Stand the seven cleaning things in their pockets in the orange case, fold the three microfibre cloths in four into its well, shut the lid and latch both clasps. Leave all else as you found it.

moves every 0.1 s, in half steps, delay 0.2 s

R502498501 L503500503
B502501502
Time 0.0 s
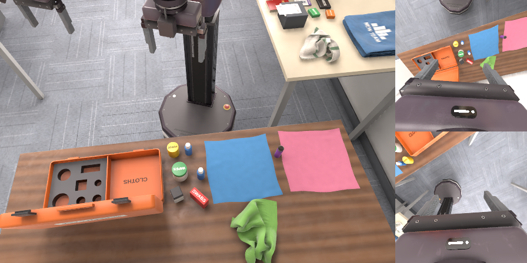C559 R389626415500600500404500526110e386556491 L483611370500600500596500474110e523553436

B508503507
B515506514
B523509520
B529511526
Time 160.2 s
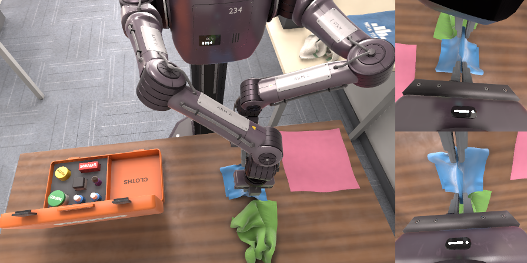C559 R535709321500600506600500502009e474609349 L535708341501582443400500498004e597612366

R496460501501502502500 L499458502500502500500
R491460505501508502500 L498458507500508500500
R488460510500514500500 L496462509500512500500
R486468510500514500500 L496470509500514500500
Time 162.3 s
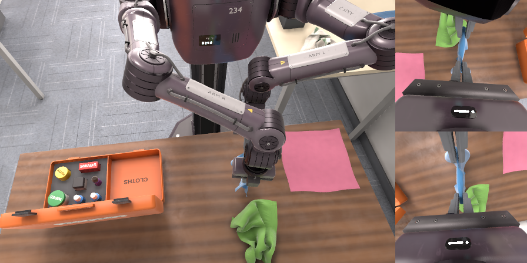C559 R532695322500600508600500491009e469602348 L535694342495583444400500509004e604602371

R499494502516500498500 L498474501506500498500
R497494505516500498500e524502506 L498474499504500499500
R498496507516500498500 L498476499506500498500
R500498508516500498500 L498478499506500498500
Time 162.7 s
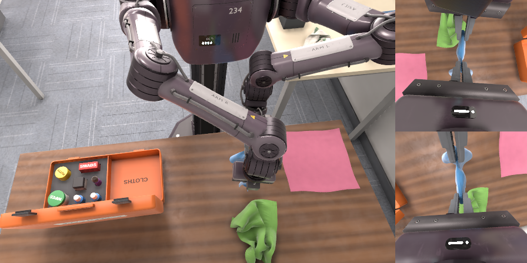C559 R533695322502598520600500491009e472602349 L534688342495585448400500509004e604599372

R499500511518500499500 L498480499506500500500
R499500511516500500500e533510507 L498480499506500500500
R499502513516500498500e532506510 L499480498504500499500e500478506
R497500513516500498500e532508510 L498482499504500499500e498474507
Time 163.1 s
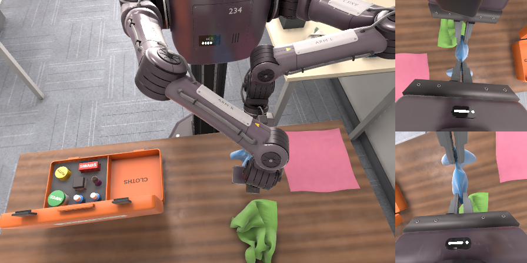C559 R533694324503595533600500491009e478604351 L534684341495587452400500509004e605596374

R497498511512500499500 L496486501504500499500e498478507
R498500507508500500500 L496488501504500499500e500480506
R498500507506500498500
hold
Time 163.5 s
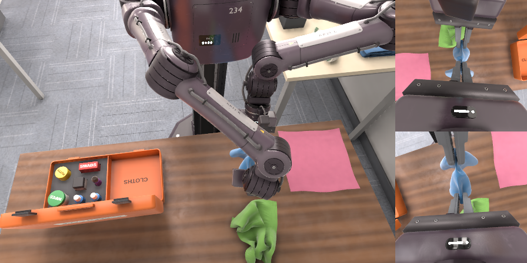C559 R533695325504591542600500491009e483605352 L534681340496589454400500510004e604590375

hold
hold
L499498502
hold
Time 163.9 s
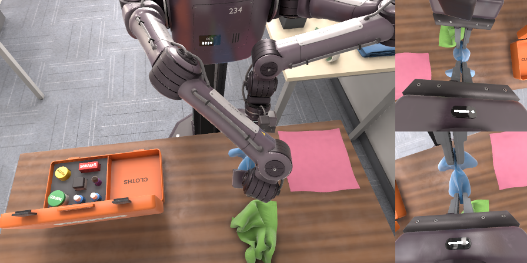C559 R533695326504590544600499491009e483605352 L534680340496589455400501509004e604590375

R495500505
hold
hold
hold
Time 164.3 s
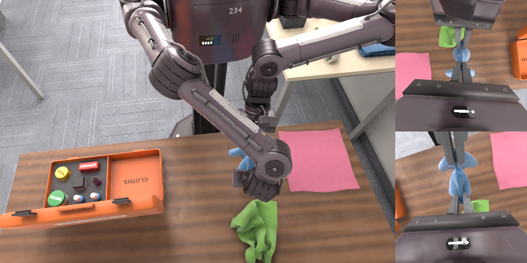C559 R533695326504590544600499491009e482605352 L534680340496589455400500510004e604590375

hold
hold
hold
hold
